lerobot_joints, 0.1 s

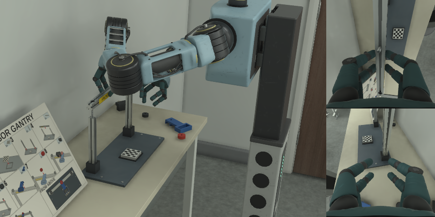R joints 5 57 -35 110 100 -46 20, 393 -120 128, 14 81 -57, 98 -17 0, 32, tips 19 -24 131, 19 24 131, -19 24 131, -19 -24 131. L joints 69 51 -69 120 -105 98 -115, 429 170 264, 11 1 -99, -99 1 -11, 13, tips 19 14 129, 19 -15 130, -19 -15 130, -19 15 130. Torso joints 754. Base. Camera -283 1666 924, 30 -87 -40, -94 -34 4
{"right_j1.pos": 5.5, "right_j2.pos": 56.6, "right_j3.pos": -35.2, "right_j4.pos": 110.0, "right_j5.pos": 100.1, "right_j6.pos": -46.1, "right_j7.pos": 20.2, "right_grip.pos": 28, "right_thumb_x.pos": 18.9, "right_thumb_y.pos": -23.7, "right_thumb_z.pos": 130.6, "right_index_x.pos": 18.6, "right_index_y.pos": 24.1, "right_index_z.pos": 130.9, "right_middle_x.pos": -18.6, "right_middle_y.pos": 24.1, "right_middle_z.pos": 130.9, "right_ring_x.pos": -18.6, "right_ring_y.pos": -24.2, "right_ring_z.pos": 130.9, "left_j1.pos": 69.2, "left_j2.pos": 50.9, "left_j3.pos": -68.9, "left_j4.pos": 120.4, "left_j5.pos": -105.3, "left_j6.pos": 98.0, "left_j7.pos": -115.2, "left_grip.pos": 12, "left_thumb_x.pos": 18.6, "left_thumb_y.pos": 14.4, "left_thumb_z.pos": 129.3, "left_index_x.pos": 18.6, "left_index_y.pos": -14.9, "left_index_z.pos": 129.7, "left_middle_x.pos": -18.6, "left_middle_y.pos": -14.6, "left_middle_z.pos": 130.0, "left_ring_x.pos": -18.6, "left_ring_y.pos": 14.7, "left_ring_z.pos": 130.1, "t1.pos": 754.5, "forward.pos": 0.0, "left.pos": 0.0, "turn_left.pos": 0.0}

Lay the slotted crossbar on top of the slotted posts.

{"right_j1.pos": 5.5, "right_j2.pos": 56.6, "right_j3.pos": -35.2, "right_j4.pos": 109.9, "right_j5.pos": 100.1, "right_j6.pos": -46.1, "right_j7.pos": 20.2, "right_grip.pos": 29, "right_thumb_x.pos": 18.9, "right_thumb_y.pos": -23.2, "right_thumb_z.pos": 130.6, "right_index_x.pos": 18.6, "right_index_y.pos": 24.5, "right_index_z.pos": 131.0, "right_middle_x.pos": -18.6, "right_middle_y.pos": 24.5, "right_middle_z.pos": 131.0, "right_ring_x.pos": -18.6, "right_ring_y.pos": -24.3, "right_ring_z.pos": 130.9, "left_j1.pos": 68.9, "left_j2.pos": 51.3, "left_j3.pos": -69.0, "left_j4.pos": 121.0, "left_j5.pos": -106.1, "left_j6.pos": 97.5, "left_j7.pos": -114.9, "left_grip.pos": 0, "left_thumb_x.pos": 18.6, "left_thumb_y.pos": -12.7, "left_thumb_z.pos": 113.2, "left_index_x.pos": 18.6, "left_index_y.pos": 26.1, "left_index_z.pos": 98.5, "left_middle_x.pos": -18.6, "left_middle_y.pos": 27.3, "left_middle_z.pos": 97.8, "left_ring_x.pos": -18.6, "left_ring_y.pos": -27.4, "left_ring_z.pos": 97.6, "t1.pos": 754.6, "forward.pos": -0.1, "left.pos": 0.1, "turn_left.pos": 0.0}
